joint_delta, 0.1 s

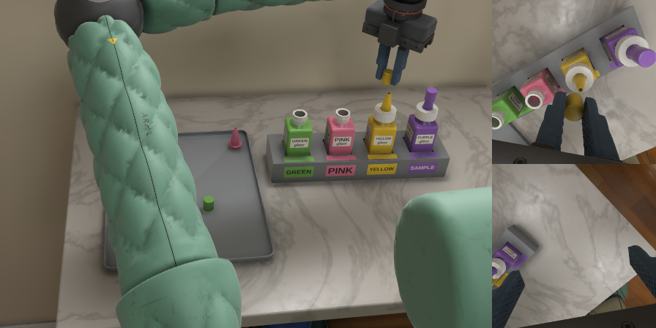R joints 118 46 -96 98 -69 101 -107, 760 -238 281, 0 0 -100, -34 -94 0, 110. L joints 115 29 -100 96 111 -91 35, 767 34 208, 0 1 -100, -51 -86 0, 18. Torso joints 504. Camera -261 214 829, 77 5 -64, 10 -99 4

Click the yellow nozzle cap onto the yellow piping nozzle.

R501499500499501501500500 L493494499500496509507482 T499
